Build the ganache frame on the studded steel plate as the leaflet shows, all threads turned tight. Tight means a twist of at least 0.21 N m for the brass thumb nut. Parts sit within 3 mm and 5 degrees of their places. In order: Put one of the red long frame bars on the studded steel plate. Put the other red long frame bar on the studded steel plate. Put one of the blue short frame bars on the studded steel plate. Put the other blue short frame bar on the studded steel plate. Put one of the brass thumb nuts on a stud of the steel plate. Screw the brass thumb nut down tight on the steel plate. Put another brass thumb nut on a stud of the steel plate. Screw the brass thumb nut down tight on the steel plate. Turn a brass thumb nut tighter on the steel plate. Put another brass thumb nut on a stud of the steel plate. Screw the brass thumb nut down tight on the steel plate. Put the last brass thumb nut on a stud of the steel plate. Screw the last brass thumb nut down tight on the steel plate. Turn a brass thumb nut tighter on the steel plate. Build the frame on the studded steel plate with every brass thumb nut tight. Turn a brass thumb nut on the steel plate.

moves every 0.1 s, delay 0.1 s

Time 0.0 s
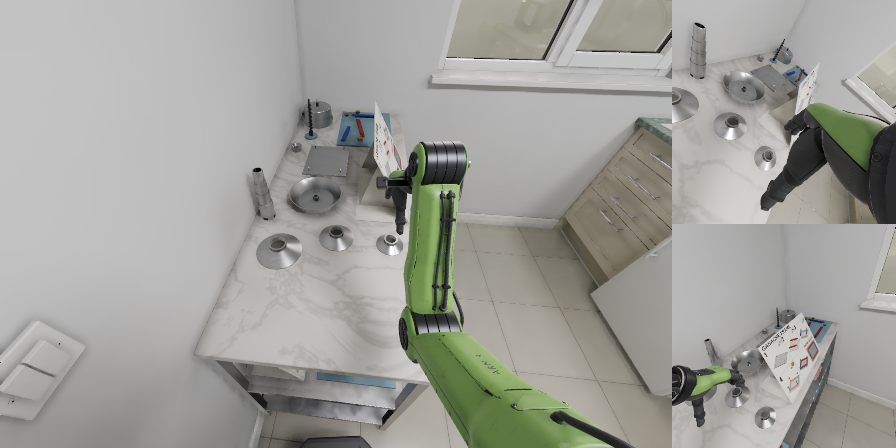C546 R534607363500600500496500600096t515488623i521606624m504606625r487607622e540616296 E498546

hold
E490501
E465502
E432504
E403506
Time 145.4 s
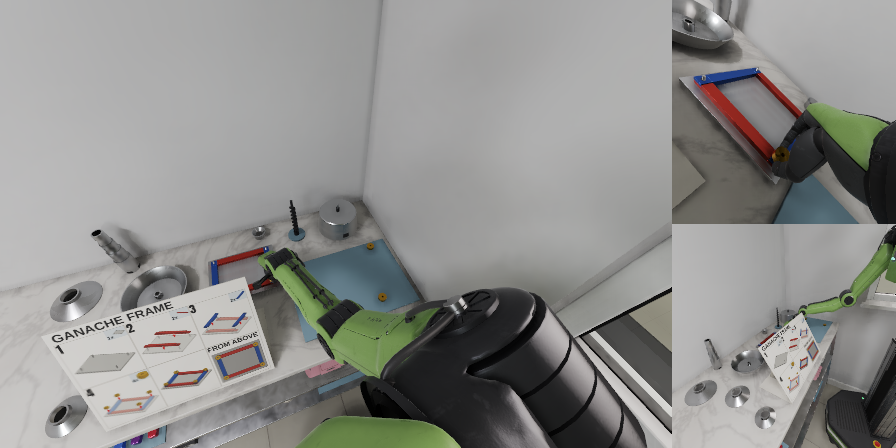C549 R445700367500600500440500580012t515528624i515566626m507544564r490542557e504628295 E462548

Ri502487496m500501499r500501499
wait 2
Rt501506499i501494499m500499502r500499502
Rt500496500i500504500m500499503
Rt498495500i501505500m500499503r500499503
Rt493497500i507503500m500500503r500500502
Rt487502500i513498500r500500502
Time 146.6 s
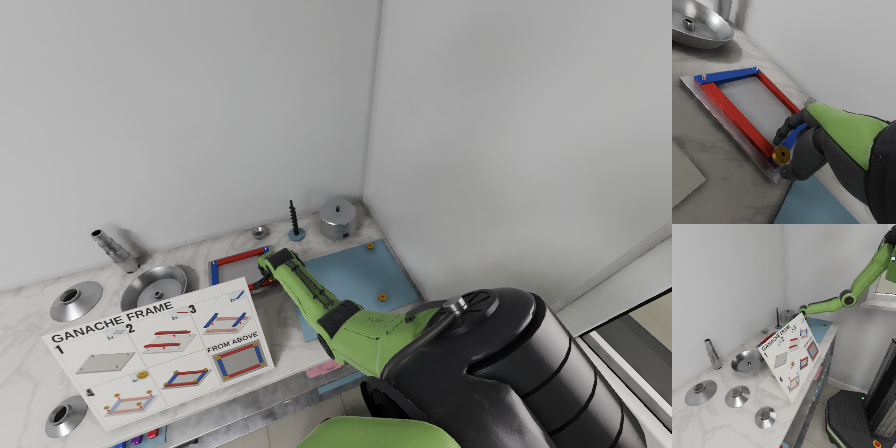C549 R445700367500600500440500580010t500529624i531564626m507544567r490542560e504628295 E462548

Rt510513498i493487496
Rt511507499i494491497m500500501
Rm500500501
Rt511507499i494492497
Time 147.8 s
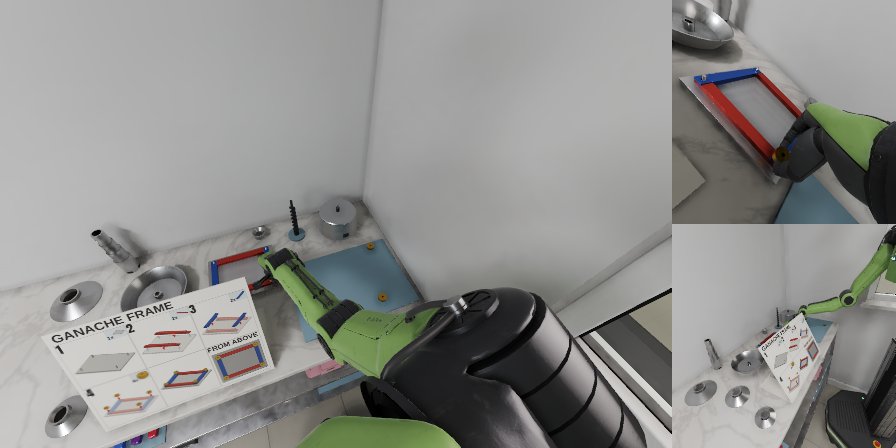C549 R445700367500600500440500580011t516529624i515566626m507544570r490541563e504628295 E462548

R501500500t500495500i500504500
Rt495496500i504503500
Rt488500500i511499500
Rt483505500i515495500
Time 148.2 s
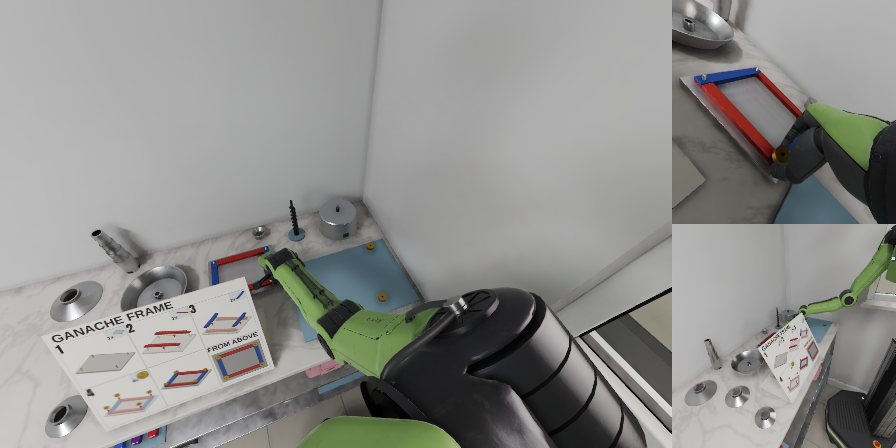C549 R445700367500600500440500580018t516524624i515570626m507544570r490541563e504628295 E462548

Rt484508500i514492500
Rt493509499i506491499
Rt503512499i498489498
Rt510513499i493487497
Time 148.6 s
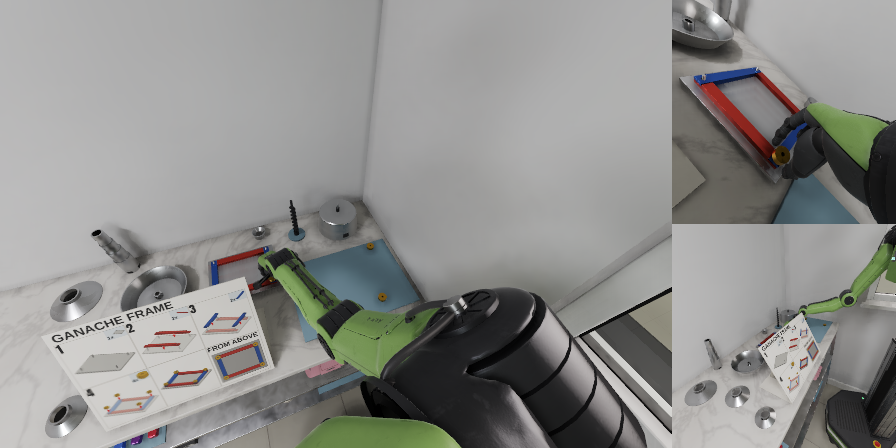C549 R445700367500600500440500580008t498530624i532563626m507544570r490541563e504628295 E462548

Rt511508500
Rt510507499i494491497
Rt511507499i494492497
Rt511507498i493492496
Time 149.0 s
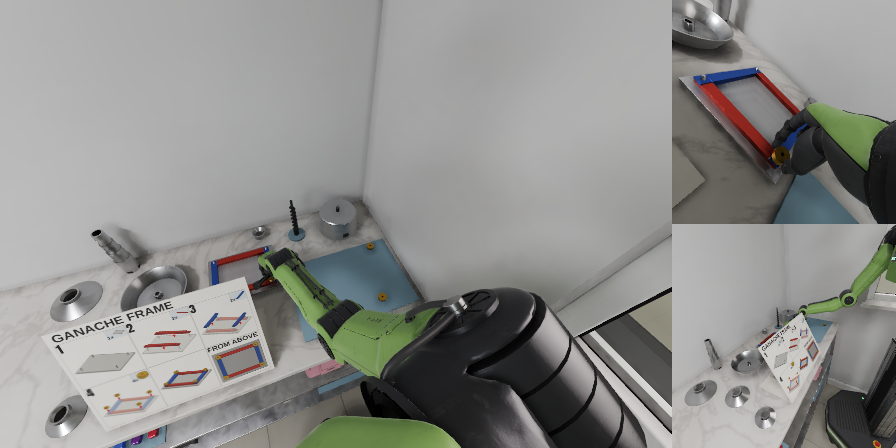C549 R445700367500600500440500580003t502534624i529560626m507544570r490541563e504628295 E462548

Rt512508497i493491496
Rt513509497i493491496
Rt513510496i494490496
Rt512512496i494488496
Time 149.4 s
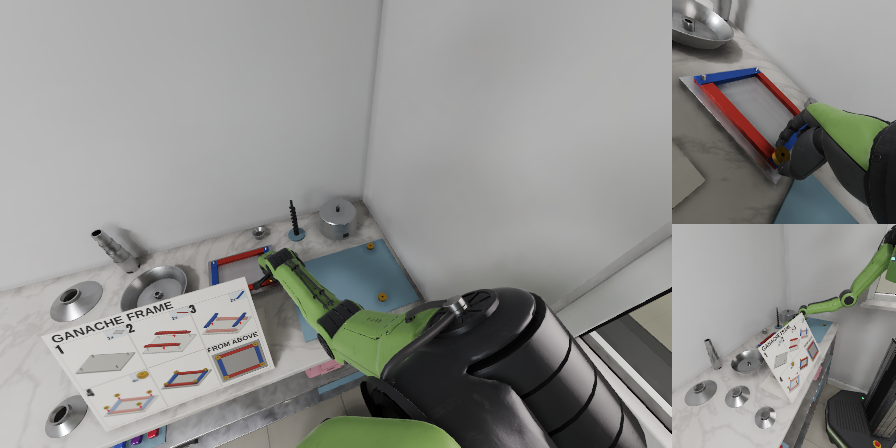C549 R445700367500600500440500580009t507530624i523564626m507544570r490541563e504628295 E462548

Rt510513496
Rt504499500i496500500
Rt502497500i499503500
Rt500495500i499504500
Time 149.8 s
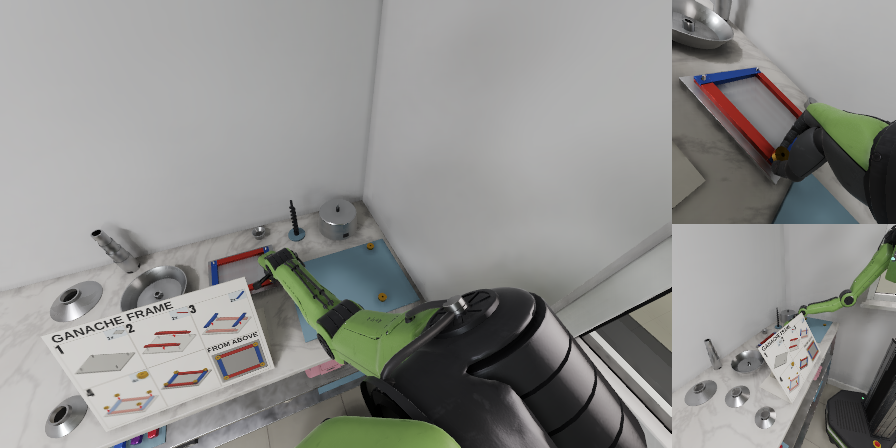C549 R445700367500600500440500580012t517528624i515566626m507544570r490541563e504628295 E462548

Rt498496500i502503500
Rt491498500i508501500
Rt485503500i514496500
Rt483508500i515493500
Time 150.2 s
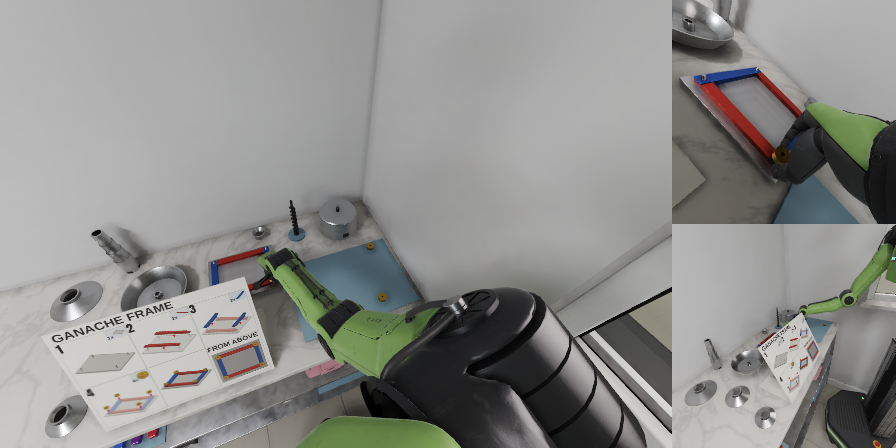C549 R445700367500600500440500580018t514524624i517570626m507544570r490541563e504628295 E462548

Rt490509499i510492499
Rt499511499i501490498
Rt507512499i495488497
Rt510512499i493487497
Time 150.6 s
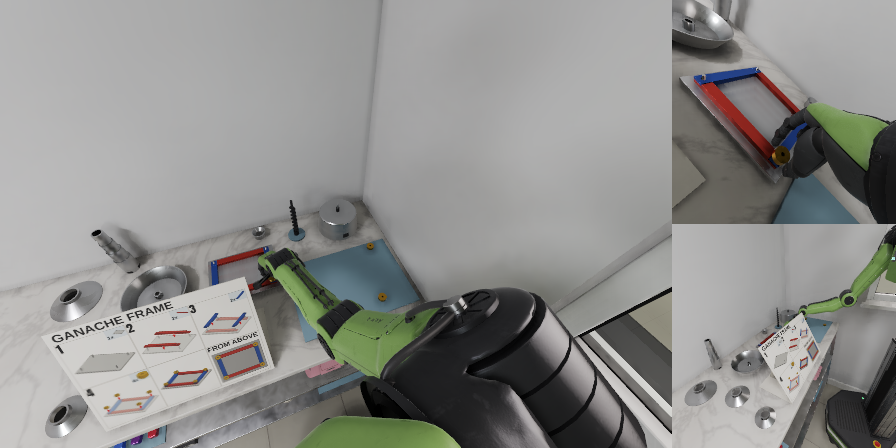C549 R445700367500600500440500580005t499533624i532561625m507544570r490541563e504628295 E462548

Rt510507500i494491498
Rt510507499
Rt511507498i493492496
Rt512508497i493492496
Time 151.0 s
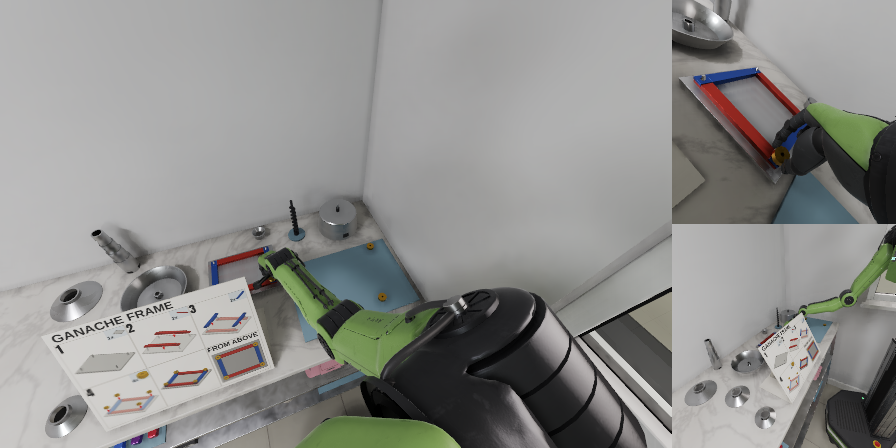C549 R445700368500600500440500580003t502534624i528560626m507544570r490541563e504628296 E462548

Rt513508497i493491496
Rt513510496i493490496
Rt512511496i493489496
Rt511512496
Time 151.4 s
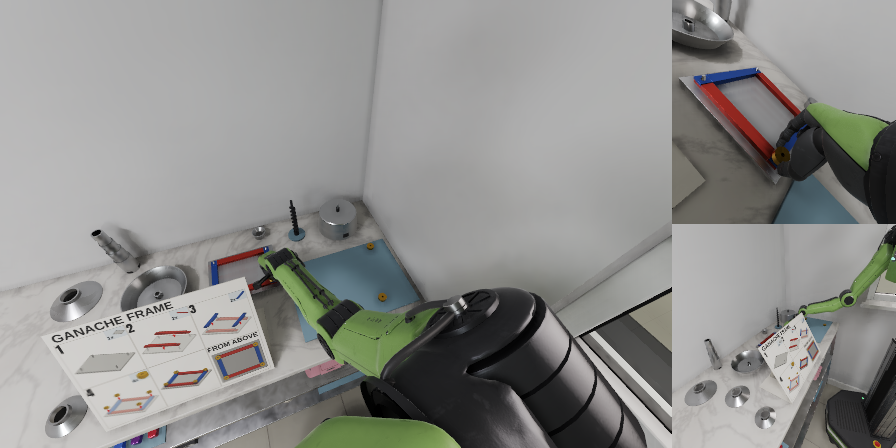C549 R445700367500600500440500580010t508530624i522564626m507544570r490541563e504628295 E462548

Ri498487497
Rt503498500i499501500
Rt501495500i499504500
Rt499495500i500504500
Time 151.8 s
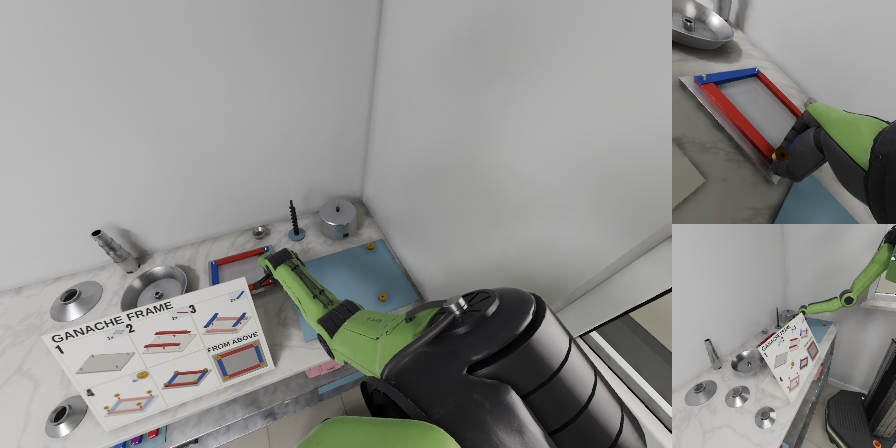C549 R445700367500600500440500580012t517529624i515566626m507544570r490541563e504628295 E462548

Rt493497500i505502500
Rt487501500i512498500
Rt483506500i516494500
Rt487509500i513492500
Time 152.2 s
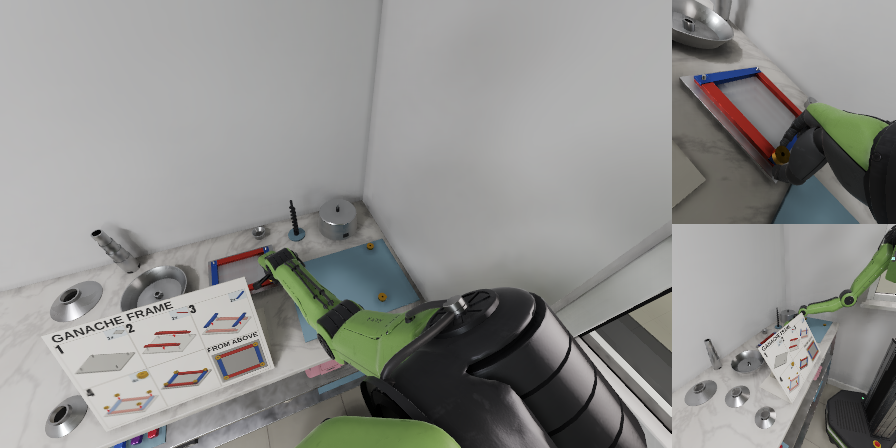C549 R445700367500600500440500580018t511524624i520570626m507544570r490541563e504628295 E462548

Rt495510500i505491499
Rt504512499i496489498
Rt509513499i492487497
Rt511507499i494491497
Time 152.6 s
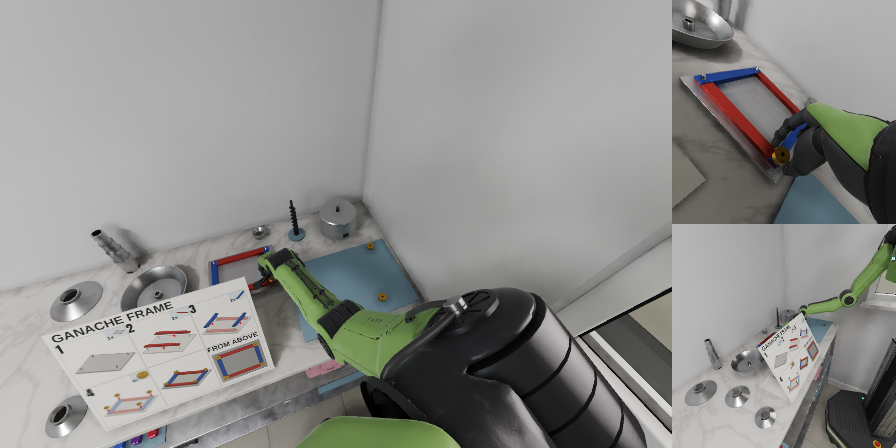C549 R445700367500600500440500580003t500534624i531560625m507544570r490541563e504628295 E462548

Ri495491497
Rt511507499i494492497
Rt511507498i493492496
Rt513508497i493492496
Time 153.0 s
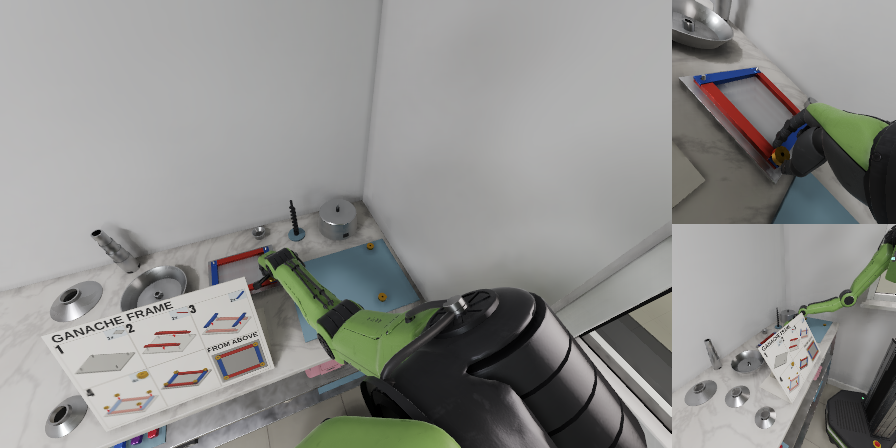C549 R445700367500600500440500580004t503533624i528560626m507544570r490541563e504628295 E462548

Rt513509497i493491496
Rt513511496i494489496
Rt511512496i494488496
Rt509513496i497487497
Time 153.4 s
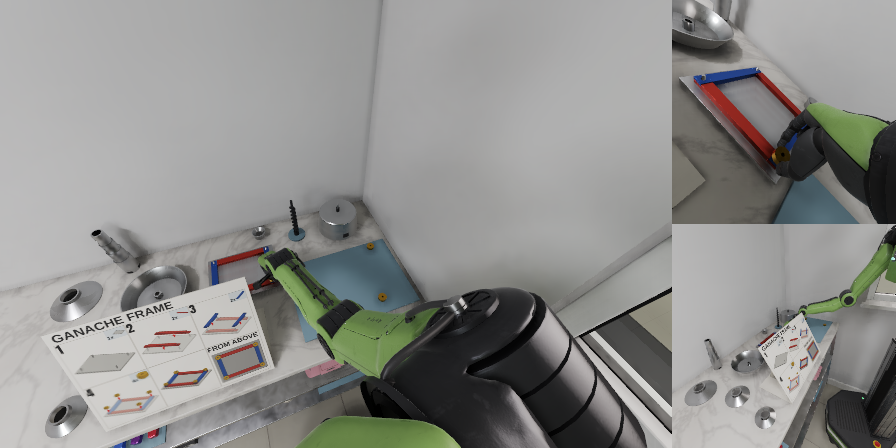C549 R445700367500600500440500580011t510529624i520565626m507544570r490541563e504628295 E462548

Rt503499500i497500500
Rt501496500i499503500
Rt500495500i499504500
Rt497496500i503503500
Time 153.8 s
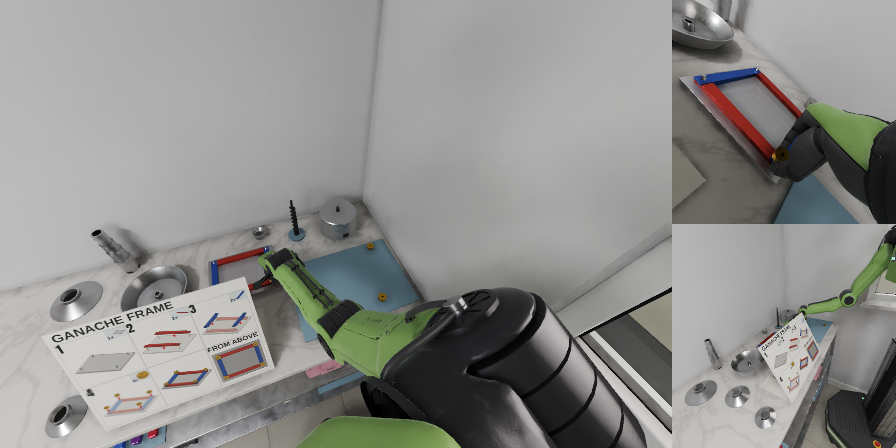C549 R445700367500600500440500580014t517527624i515568626m507544570r490541563e504628295 E462548

Rt489499500i509500500
Rt484504500i515496500
Rt484508500i515493500
Rt491509499i508492499
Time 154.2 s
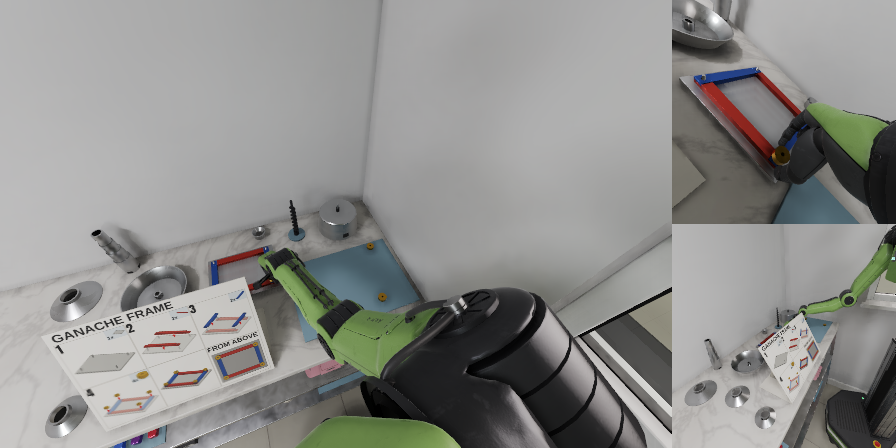C549 R445700367500600500440500580017t507525624i523569626m507544570r490541563e504628295 E462548

Rt501511499i500489498
Rt509513499i494487497
Rt510512499i493488497
Rt510507499i494491497
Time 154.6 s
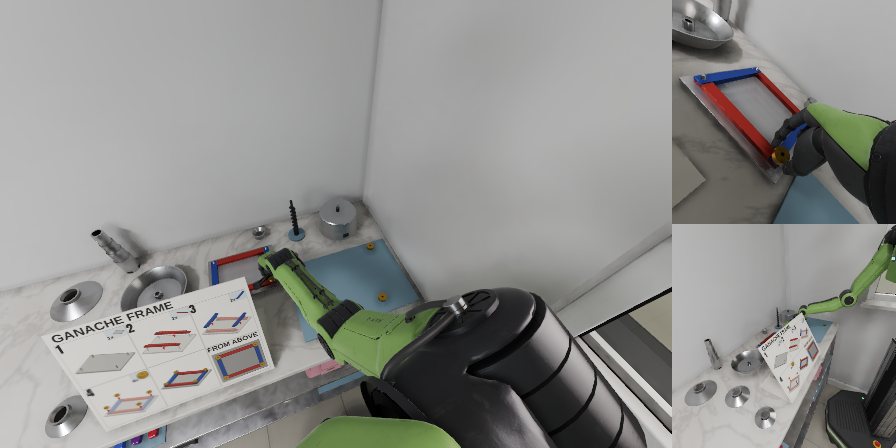C549 R445700367500600500440500580002t501535624i530559625m507544570r490541563e504628295 E462548

Rt511507499i494492497
Rt512507498i494492496
Rt512508497i493492496
Rt513509497i493491496
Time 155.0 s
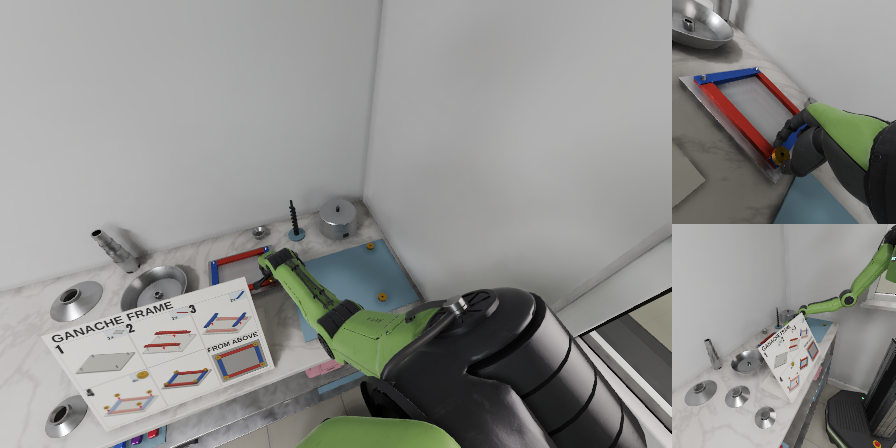C549 R445700367500600500440500580005t503533624i527561626m507544570r490541563e504628295 E462548

Rt513510497i493490497
R500500500t512511496i494489496
Rt511512496i496488497
hold
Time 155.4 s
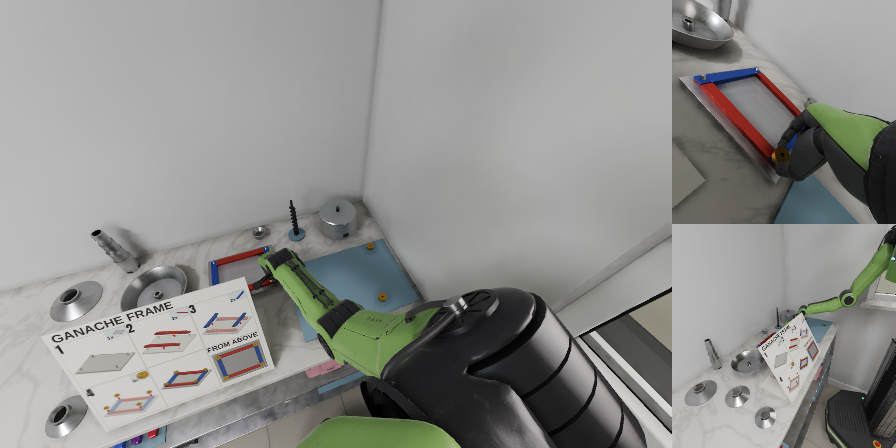C549 R445700367500600500440500580011t511529624i519565626m507544570r490541563e504628295 E462548

Rt503498500i498502500
Rt501495500i498505500
Rt498495500i499504500
Rt492497500i506502500
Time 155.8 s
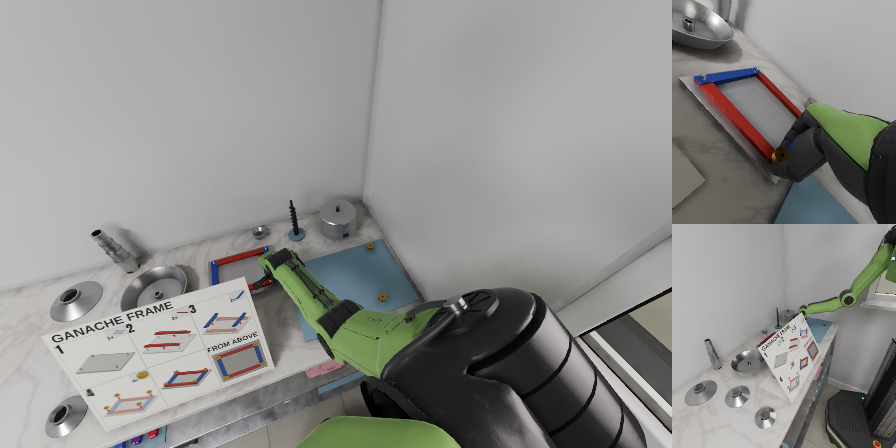C549 R445700367500600500440500580014t517527624i515568626m507544570r490541563e504628296 E462548

Rt485502500i513497500
Rt483507500i516493500
Rt488509500i511492500
Rt497510500i503491499
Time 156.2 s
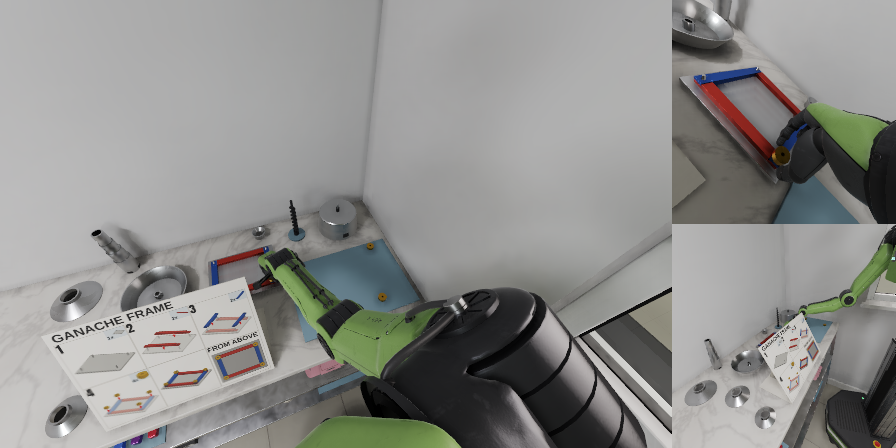C549 R445700367500600500440500580015t504526624i527567626m507544570r490541563e504628296 E462548

Rt506512499i496488497
Rt510513498i493487496
Rt511507499i494491497
Ri494492497
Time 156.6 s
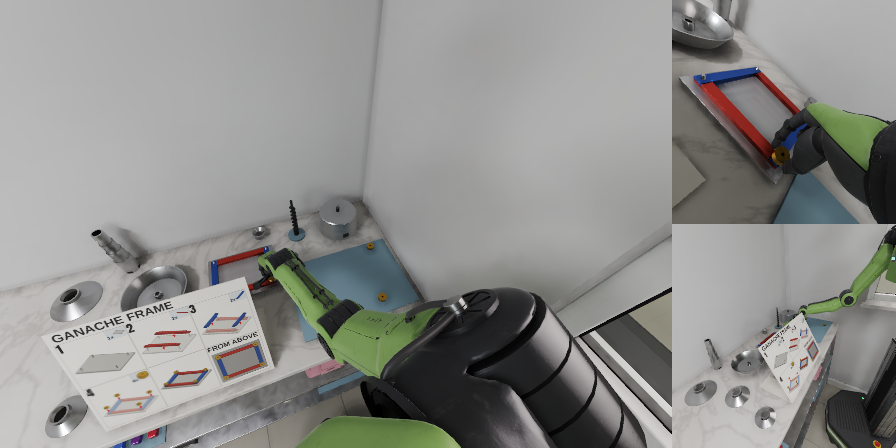C549 R445700367500600500440500580001t501535624i530559625m507544570r490541563e504628296 E462548

Rt511507499i494492497
Rt511508498i493492497
Rt513508497i493492496
Rt513509496i493491496
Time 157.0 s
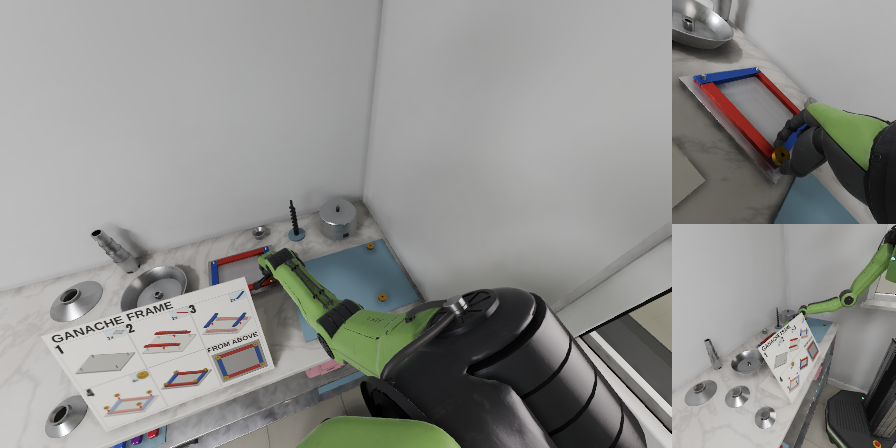C549 R445700367500600500440500580006t504532624i526562626m507544570r490541563e504628295 E462548

Rt513511496i494489496
Rt511512496i495488496
Rt509513496
Rt504499500i497501500
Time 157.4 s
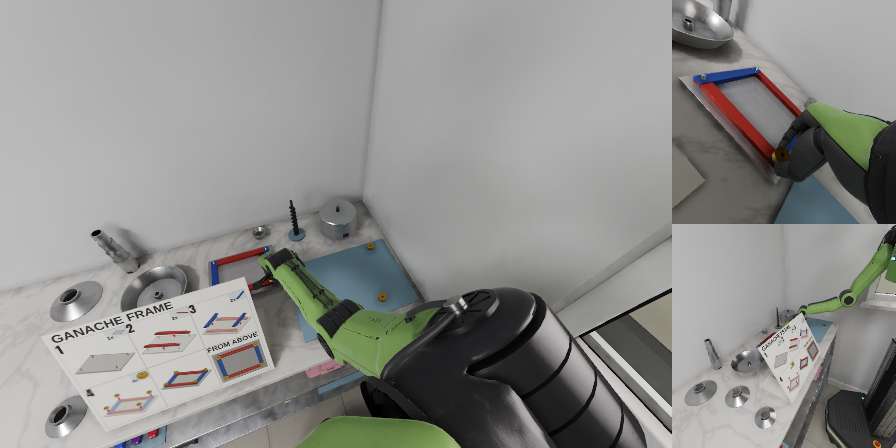C549 R445700367500600500440500580011t513528624i517565626m507544570r490541563e504628295 E462548

Rt502496500i499504500
Rt500495500i499504500
Rt495497500i504503500
Rt488500500i511500500
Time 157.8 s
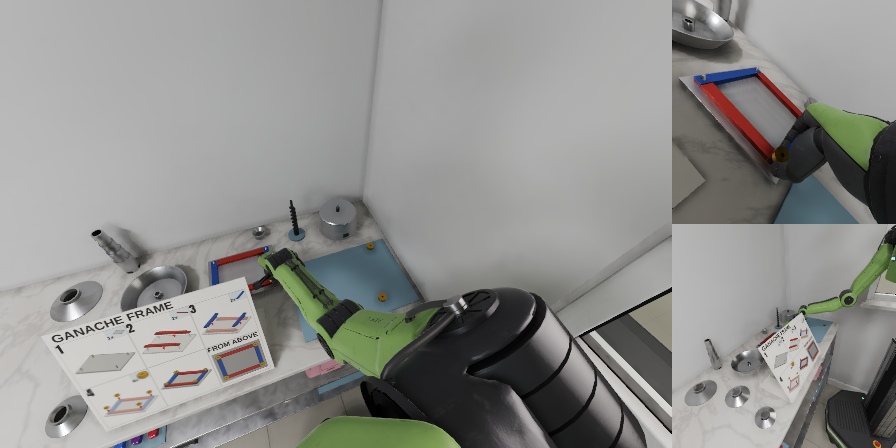C549 R445700367500600500440500580016t517525624i515569626m507544570r490541563e504628296 E462548

Rt483505500i515495500
Rt485508500i514492500
Rt493509499i506491499
Rt503512499i498489498
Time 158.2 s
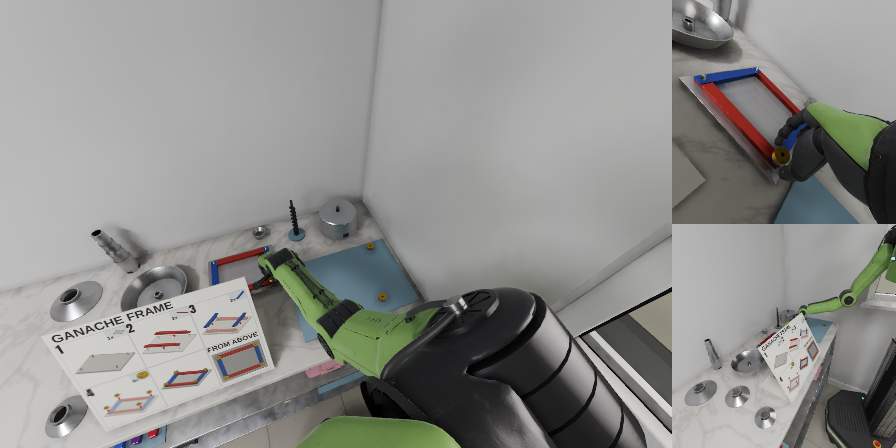C549 R445700367500600500440500580012t501528624i530566626m507544570r490541563e504628295 E462548

Rt509513499i493487497
Rt511508500
Rt511507499i495492497
Ri494492497
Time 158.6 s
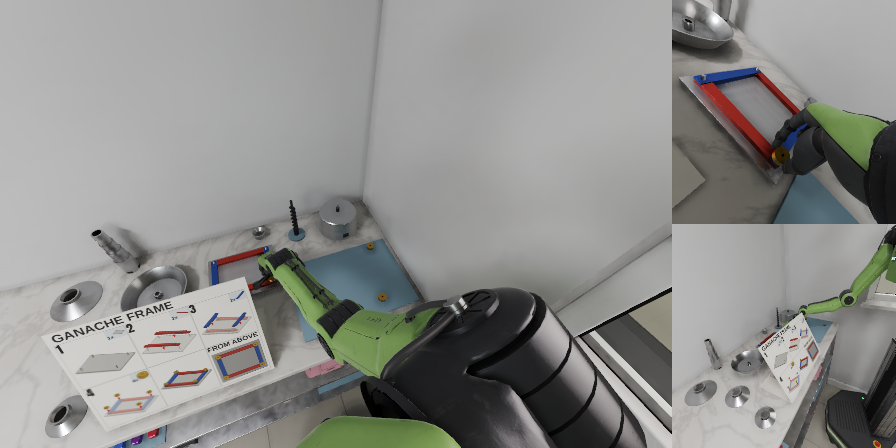C549 R445700368500600500440500580002t501535624i529559626m507544570r490541563e504628296 E462548

Rt512507498
Rt512508497i493492496
Rt513509497i493491496
Rt513510496i493490496
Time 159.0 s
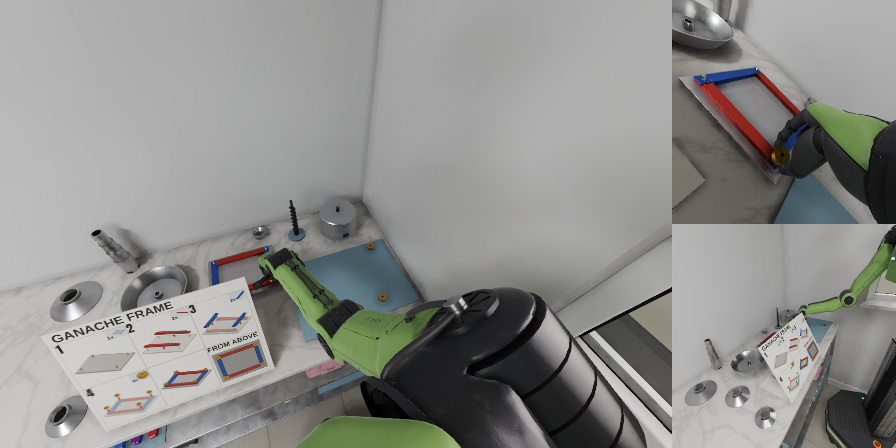C549 R445700367500600500440500580007t505531624i525562626m507544570r490541563e504628295 E462548

Rt512512496i494489496
Rt510513496i496488497
Rt505500500i497501500
Rt503497500i499503500
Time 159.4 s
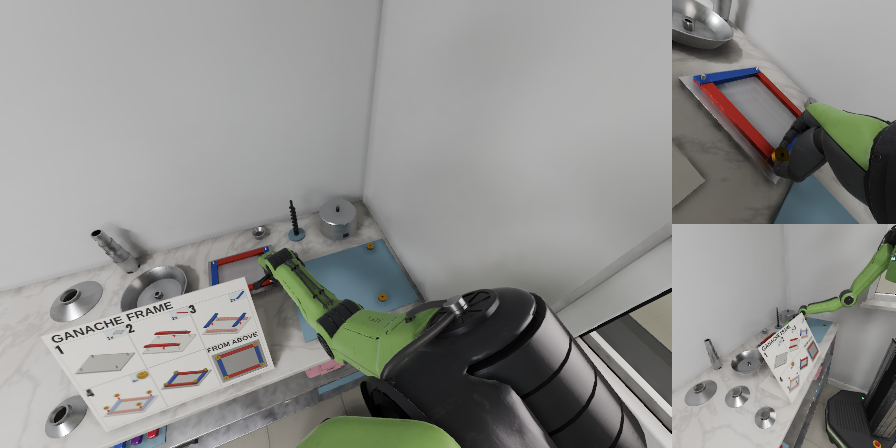C549 R445700367500600500440500580011t514528624i516566626m507544570r490541563e504628295 E462548

Rt502495500i499504500
Rt498496500i501503500
Rt491498500i508501500
Rt484503500i514497500
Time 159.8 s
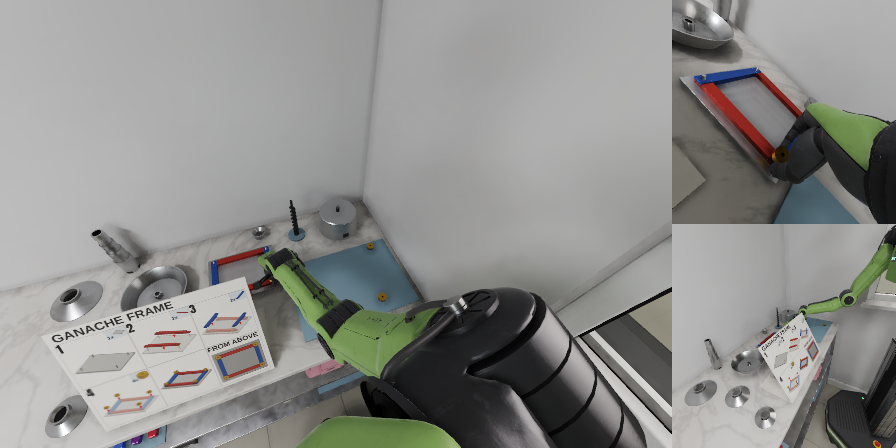C549 R445700367500600500440500580017t517524624i515570626m507544570r490541563e504628296 E462548

R500500500t483507500i516493500
Rt490509500i510492500
Rt499511499i501490498
Rt507513499i494487497
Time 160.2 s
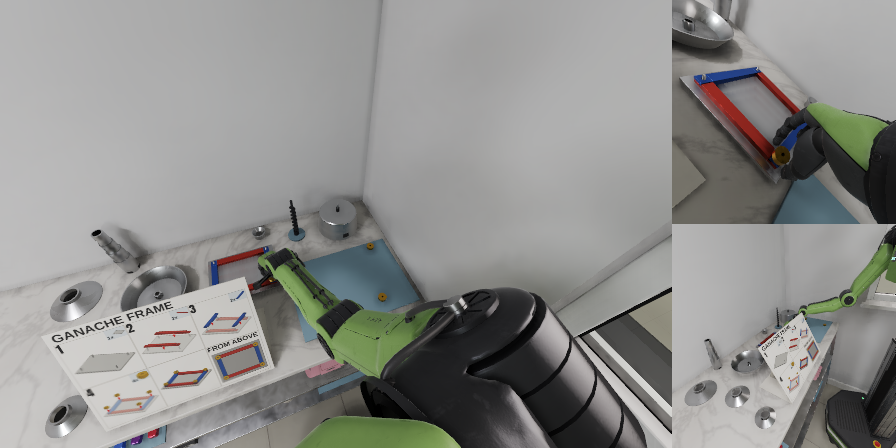C549 R445700367500600500440500580010t499529624i532564626m507544570r490541563e504628296 E462548

Rt510513498i493487496
Rt511507500i495492498
Rt511507499i495492497
R500500500t512507498i494493497
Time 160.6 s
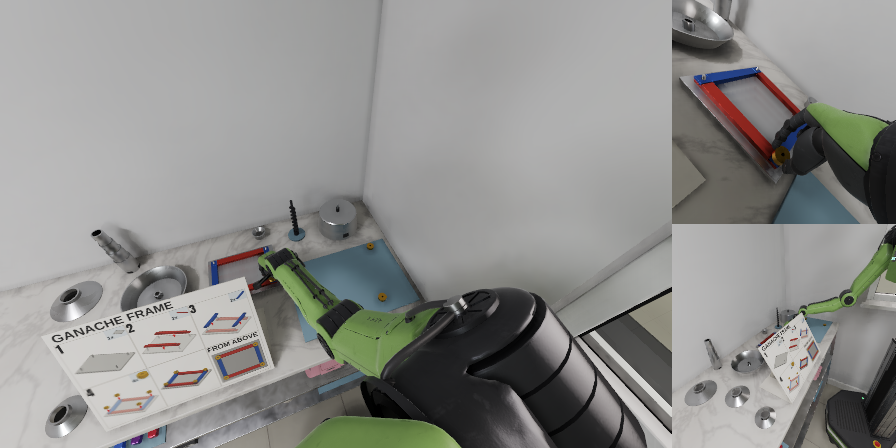C549 R445700367500600500440500580002t501535624i529559625m507544570r490541563e504628296 E462548

Rt512508497i493492496
Rt512509497i492492496
Rt512510497i492491497
Rt512511496i493490496
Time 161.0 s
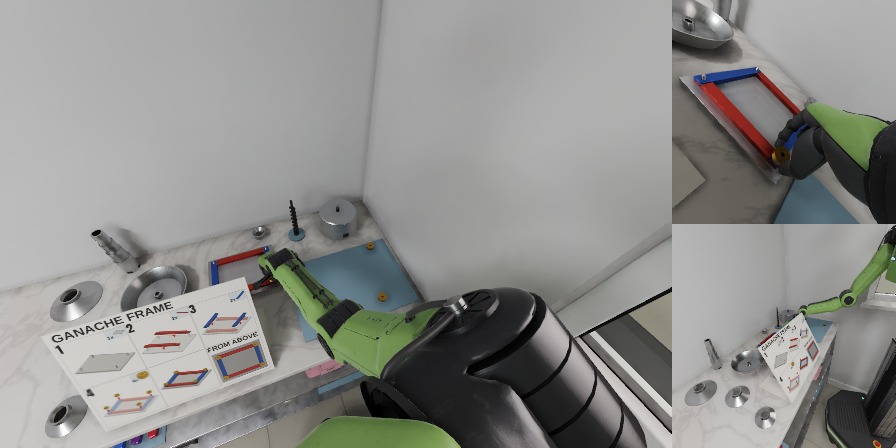C549 R445700367500600500440500580008t506531624i524563626m507544570r490541563e504628295 E462548

Rt511512496i495488497
Rt509513496
Rt503498500i498501500
Rt502495500i500504500
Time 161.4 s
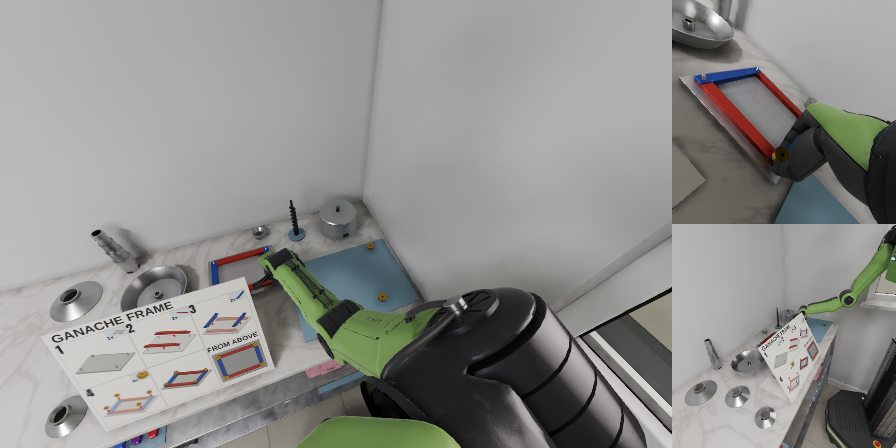C549 R445700367500600500440500580011t516529624i515566626m507544570r490541563e504628295 E462548

Rt500495500i500504500
Rt494497500i505503500
Rt486501500i512499500
Rt482506500i516494500
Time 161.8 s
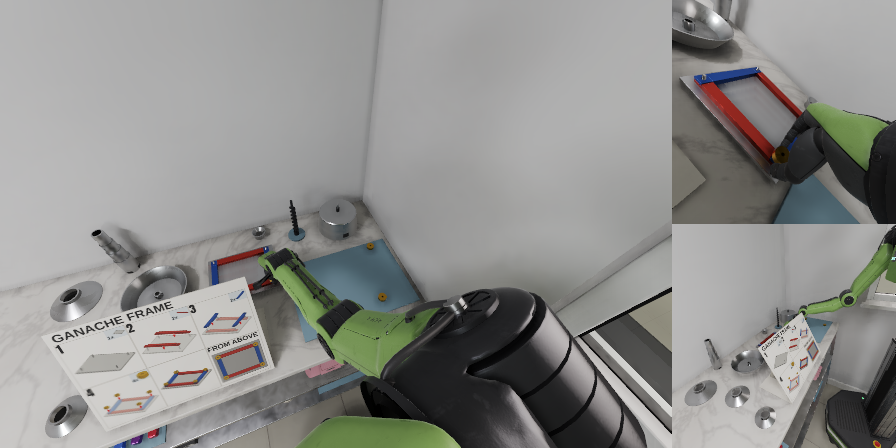C549 R445700367500600500440500580018t516524624i516570626m507544570r490541563e504628296 E462548

Rt487509500i513492500
Rt496510499i505491499
Rt505512499i497489498
Rt509513498i492487496
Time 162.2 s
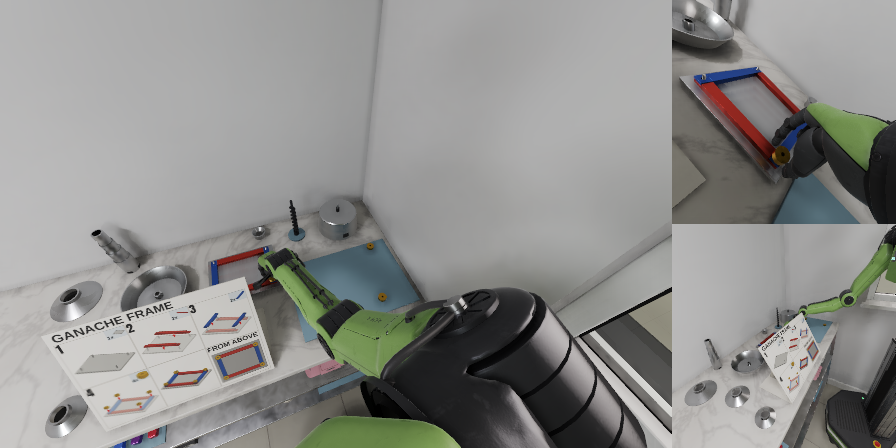C549 R445700367500600500440500580007t499532624i532563626m507544570r490541563e504628295 E462548

Rt511508499i494491497
Ri494492497
Rt511507499
Rt511508498i493492497
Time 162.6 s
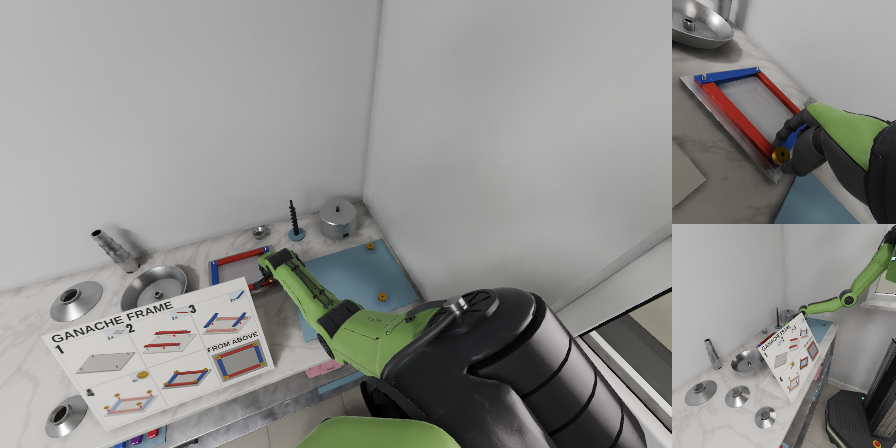C549 R445700367500600500440500580003t502534624i528560626m507544570r490541563e504628296 E462548

Rt512508497i493491496
Rt513509497i493491496
Rt512511496i494489496
Rt511512496i495488496
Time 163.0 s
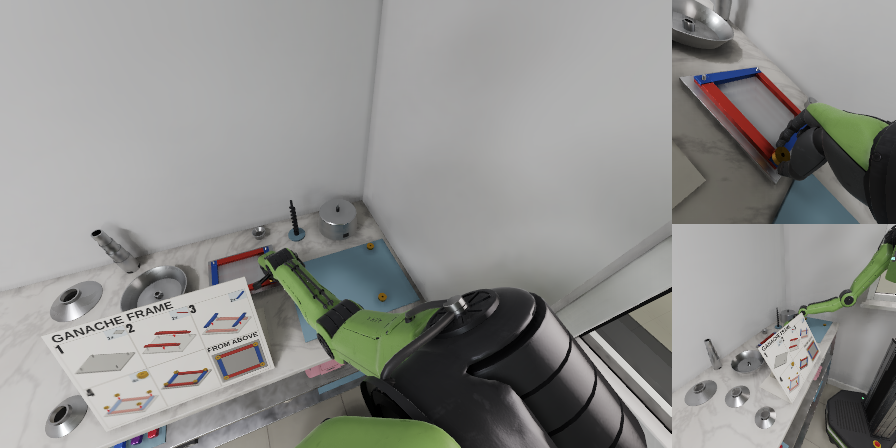C549 R445700367500600500440500580009t508530624i522564626m507544570r490541563e504628295 E462548

hold
Rt504499500i497501500
Rt502496500i498504500
Rt502495500i499505500
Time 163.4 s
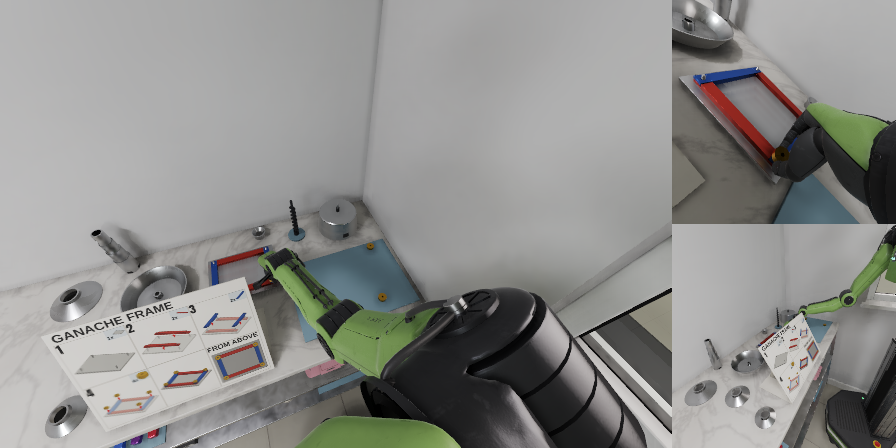C549 R445700367500600500440500580012t516528624i515566626m507544570r490541563e504628295 E462548

Rt497496500i502503500
Rt490499500i510500500
Rt484505500i515495500
Rt484508500i515492500
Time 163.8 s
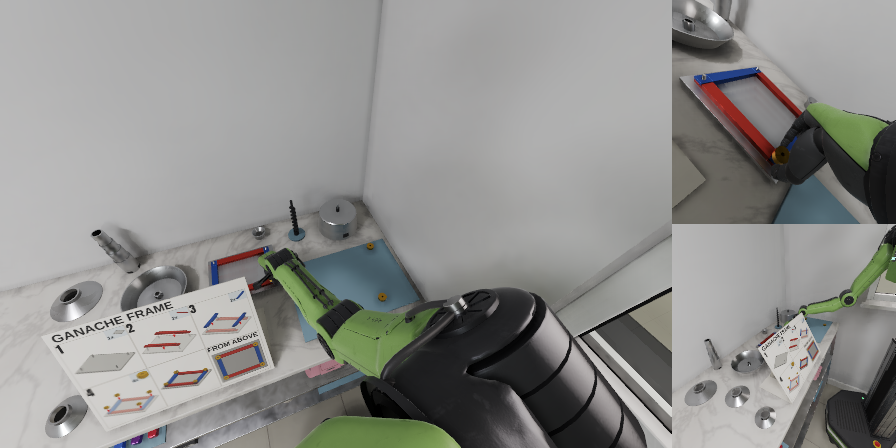C549 R445700367500600500440500580019t513524624i518570626m507544570r490541563e504628296 E462548

Rt491509499i508492499
R500500500t501511499i500490498
Rt508513499i494488497
Rt510512499i493488497
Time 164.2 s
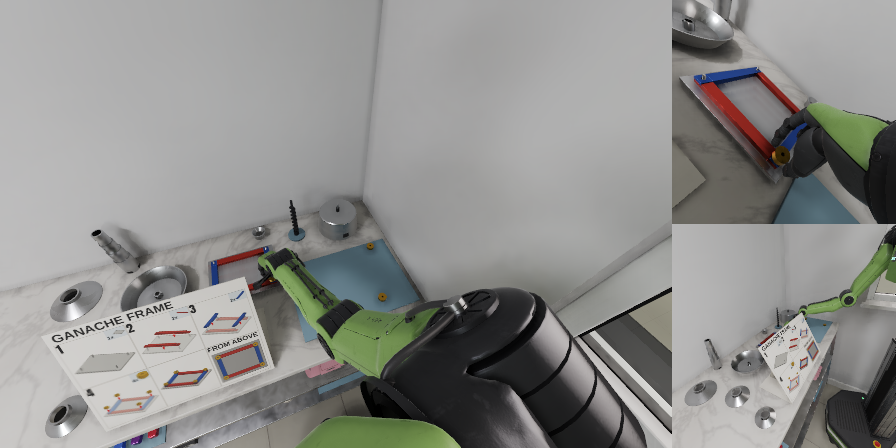C549 R445700367500600500440500580004t499533624i531561625m507544570r490541563e504628296 E462548

Rt510507500i494492498
Rt511507499i494492497
Rt512507498i494492497
Rt512508497i493492496
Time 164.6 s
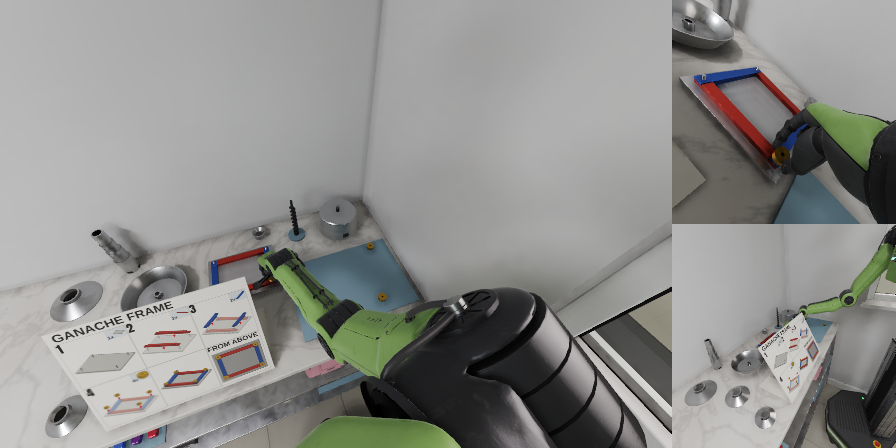C549 R445700367500600500440500580004t502533624i528560626m507544570r490541563e504628296 E462548

Rt513509496i493491496
Rt513510496i493490496
Rt512511496i494489496
Rt510513496
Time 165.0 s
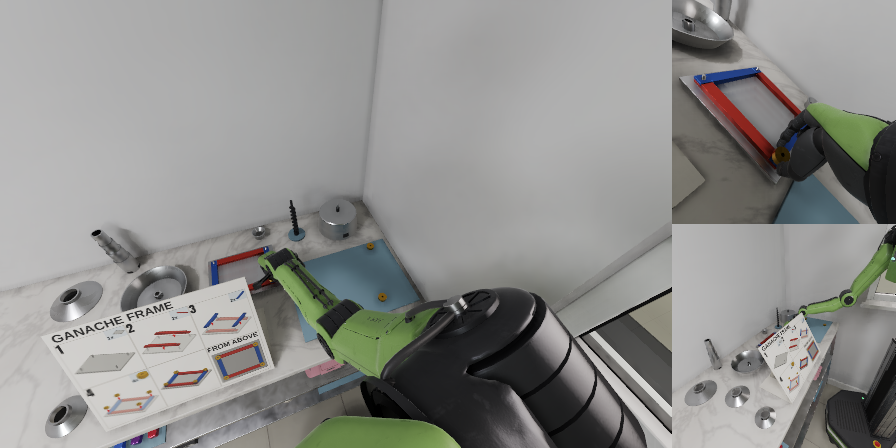C549 R445700367500600500440500580010t510529624i521564626m507544570r490541563e504628295 E462548

Ri498488497
Rt502498500i498502500
Rt502495500i499505500
Rt499495500i501504500
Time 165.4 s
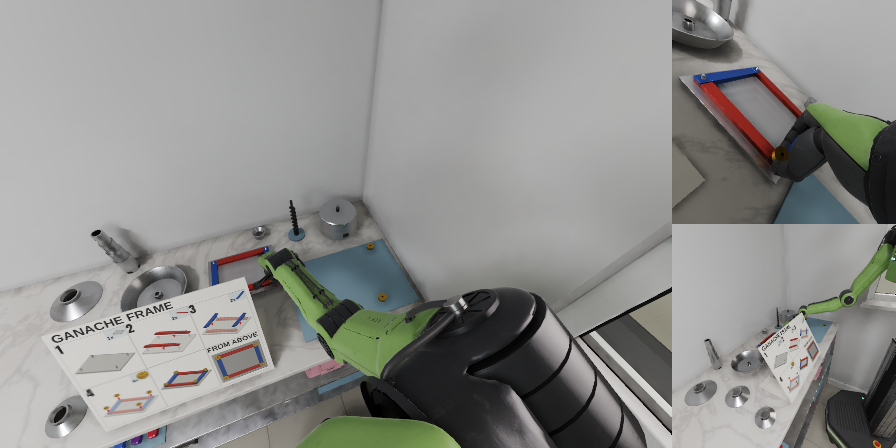C549 R445700367500600500440500580012t517529624i515566626m507544570r490541563e504628295 E462548

Rt493497500i507502500
Rt485502500i513498500
Rt483507500i516493500
Rt488509500i511492500
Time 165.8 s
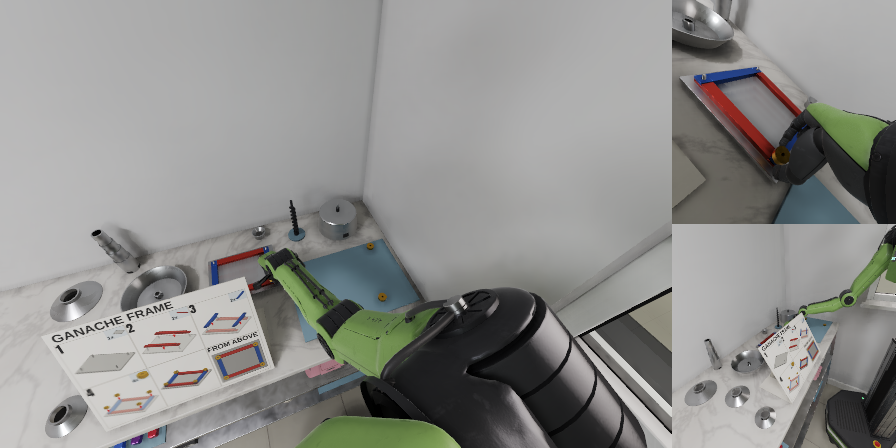C549 R445700367500600500440500580018t510524624i521570626m507544570r490541563e504628296 E462548

Rt497510500i503490499
Rt506512499i495488498
Rt510513498i493487496
Rt511508499i494491497
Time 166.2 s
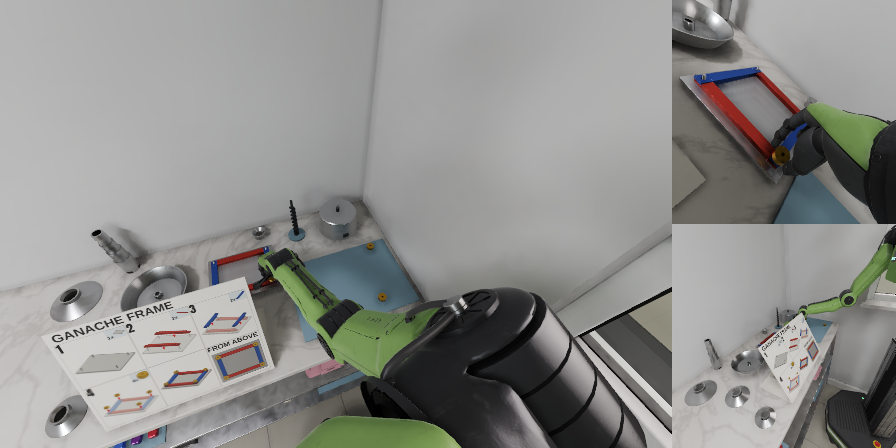C549 R445700367500600500440500580002t500534624i530559625m507544570r490541563e504628296 E462548

Rt511507499
Rt511507499i493492497
Rt512508498i493492497
Rt512508497i492492496
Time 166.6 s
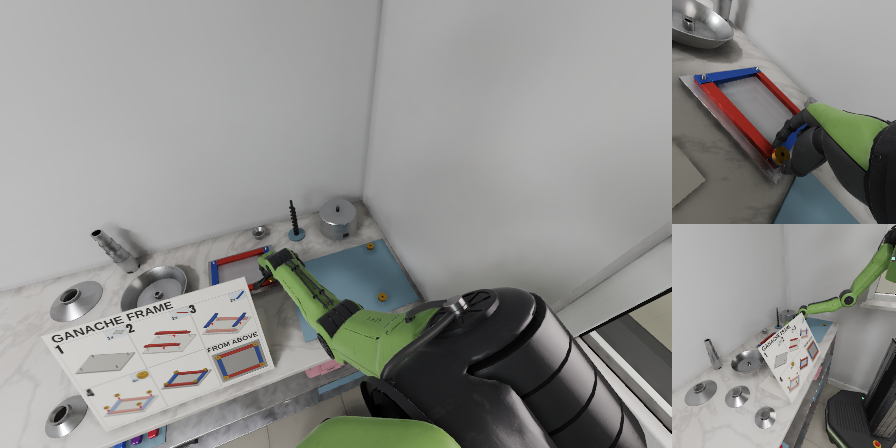C549 R445700367500600500440500580004t503533624i528560626m507544570r490541563e504628295 E462548

Rt513510496i493491496
Rt512511496i494490496
Rt511512496i496488496
hold
